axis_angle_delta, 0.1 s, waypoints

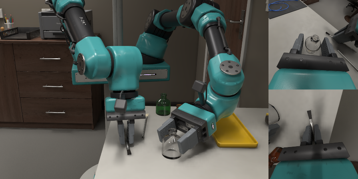R 819 -67 17, 26 0 -97, -1 -100 -1, 11. L 884 35 40, 47 -82 -31, -87 -50 0, 55. Camera 1438 -143 361, -93 15 -33, 15 99 0

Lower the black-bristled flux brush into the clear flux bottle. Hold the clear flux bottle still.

right position: 0.0 0.1 -0.1; rotation: -0.07 -0.55 0.83 0.2; gripper: 0.0
left position: 0.0 0.1 0.1; rotation: 0.37 -0.93 -0.02 0.3; gripper: 3.8
